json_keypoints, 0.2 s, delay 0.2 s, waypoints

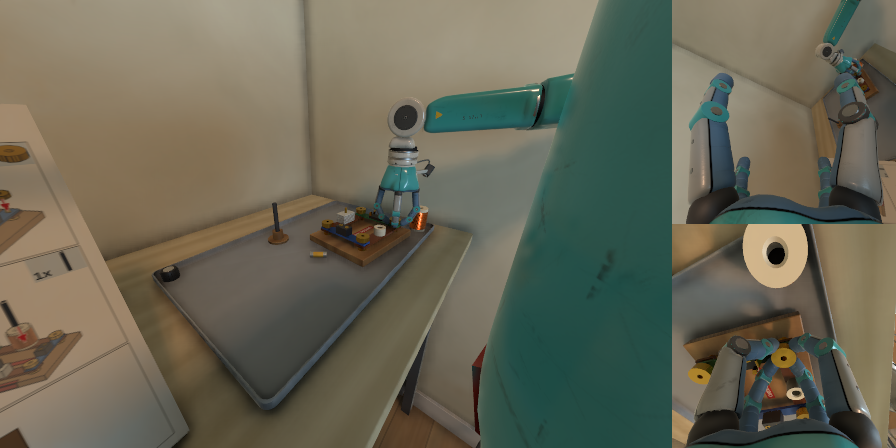R 324 -531 49, 0 0 -100, -40 92 0, 19, tips 0 -16 121, 16 0 122, 0 16 121, -16 0 121. L 338 -19 425, 28 -96 -7, -92 -25 -29, 126, tips 0 73 123, 73 0 123, 0 -73 123, -73 0 123. Base. Head -51 24. Camera 134 -72 251, 57 -72 -41, -78 -62 0
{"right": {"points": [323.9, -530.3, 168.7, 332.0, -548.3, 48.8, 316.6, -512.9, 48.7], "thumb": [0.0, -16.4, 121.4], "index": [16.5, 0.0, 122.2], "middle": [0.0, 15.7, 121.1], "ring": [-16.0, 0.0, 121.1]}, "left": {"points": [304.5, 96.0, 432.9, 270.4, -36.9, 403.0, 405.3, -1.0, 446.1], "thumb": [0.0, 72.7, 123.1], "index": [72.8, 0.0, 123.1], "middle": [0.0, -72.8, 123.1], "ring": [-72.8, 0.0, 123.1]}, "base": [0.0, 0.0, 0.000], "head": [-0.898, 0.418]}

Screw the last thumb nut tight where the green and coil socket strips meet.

{"right": {"points": [323.2, -531.2, 166.0, 328.6, -542.7, 46.1, 319.2, -519.8, 46.0], "thumb": [0.0, 1.0, 111.6], "index": [-10.0, 0.0, 104.7], "middle": [0.0, -8.3, 106.1], "ring": [8.5, 0.0, 106.2]}, "left": {"points": [305.2, 95.5, 432.9, 271.0, -37.5, 402.9, 405.9, -1.5, 446.0]}, "base": [-0.1, 0.0, 0.000], "head": [-0.896, 0.416]}
